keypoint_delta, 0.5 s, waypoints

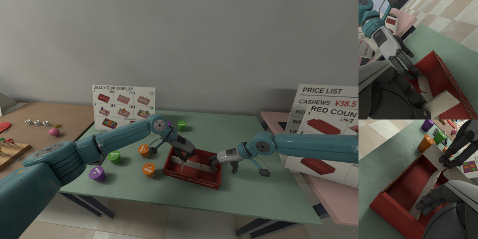R 200 528 278, 5 100 -2, -96 5 27, 80, tips 15 -1 125, 21 94 126, 4 94 125. L 25 485 305, 3 100 0, -99 3 10, 0, tips 14 -38 124, 20 -49 125, 4 -53 125. Base. Camera 1386, 0 64 77, 100 0 0

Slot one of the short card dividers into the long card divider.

R499500500501500500501501500t500500500i500500500m500500500 L501520500500501500500501500t506478491i500509496m501503498 B500500500
